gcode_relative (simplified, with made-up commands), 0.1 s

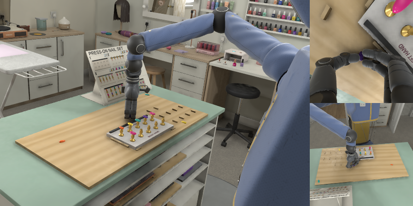R 779 -304 816, 0 0 -100, -51 86 0, 5, tips 0 -15 159, 15 11 160, -15 13 160. Base. Camera 88 861 1443, 41 -83 -37, -88 -47 9

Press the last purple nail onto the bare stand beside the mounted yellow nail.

G91 G1 X-1.1 Y1.5 Z3.9 A0.1 B0.1 C1.0 S1.6
